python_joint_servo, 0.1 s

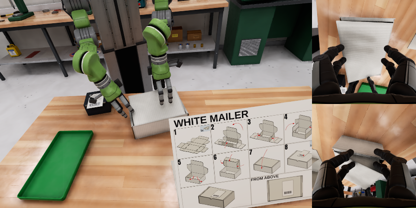R joints 5 -37 56 80 160 119 -46, 389 -136 107, 6 34 -94, -99 -6 -9, 47, tips 18 -32 147, 18 32 147, -18 32 146, -18 -32 147. L joints -27 -23 64 63 131 133 -32, 419 28 148, 0 0 -100, 99 -17 0, 95, tips 19 56 147, 18 -55 147, -18 -55 147, -18 55 146. Torso joints 827. Base. Camera 999 -190 601, -74 23 -63, 38 92 -10
right.servo_j([0.081, -0.653, 0.982, 1.396, 2.796, 2.069, -0.810])
right.gripper.move(0.047)
right.move_thumb(0.018, -0.032, 0.147)
right.move_index(0.018, 0.032, 0.147)
right.move_middle(-0.018, 0.032, 0.146)
right.move_ring(-0.018, -0.032, 0.147)
left.servo_j([-0.463, -0.395, 1.121, 1.105, 2.291, 2.313, -0.553])
left.gripper.move(0.095)
left.move_thumb(0.019, 0.056, 0.147)
left.move_index(0.018, -0.055, 0.147)
left.move_middle(-0.018, -0.055, 0.147)
left.move_ring(-0.018, 0.055, 0.146)
torso.move(0.827)
base.move(0.000, 0.000, 0.000)

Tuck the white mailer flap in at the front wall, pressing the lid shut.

right.servo_j([0.019, -0.673, 1.029, 1.417, 2.672, 2.130, -0.713])
right.move_thumb(0.018, -0.031, 0.147)
right.move_ring(-0.018, -0.031, 0.147)
left.servo_j([-0.460, -0.346, 1.017, 1.099, 2.358, 2.209, -0.489])
left.gripper.move(0.096)
left.move_thumb(0.019, 0.055, 0.146)
left.move_index(0.018, -0.056, 0.147)
left.move_middle(-0.018, -0.056, 0.147)
left.move_ring(-0.018, 0.056, 0.146)
